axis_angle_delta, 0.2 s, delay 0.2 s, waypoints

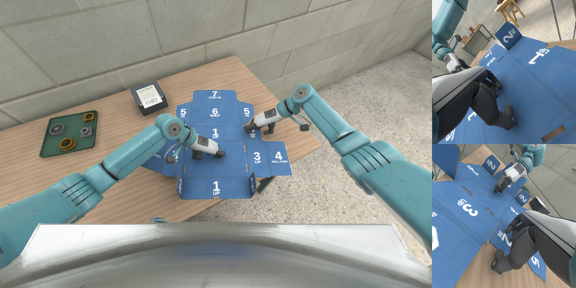R 506 -169 6, 0 9 -100, -2 100 9, 29, tips 16 17 107, 16 77 108, 6 43 74. L 397 29 -1, 1 -1 -100, -2 100 -1, 29, tips 16 -16 107, 16 -77 108, 6 -43 74. Base. Head 0 60. Camera 116 0 595, 50 0 -87, 0 -100 0

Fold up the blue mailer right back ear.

right position: 0.1 0.6 -0.9; rotation: 1.00 0.00 0.04 0.3; gripper: 3.0; thumb: 0.0 0.0 0.0; index: 0.0 0.0 0.1; middle: 0.0 0.0 0.0
left position: 0.0 0.2 -1.1; rotation: 0.54 0.79 -0.29 0.6; gripper: 3.2; thumb: -0.1 0.1 0.0; index: -0.2 -0.5 0.3; middle: 0.0 0.0 0.0
base: 0.0 0.0 0.0
head: -0.1 0.0
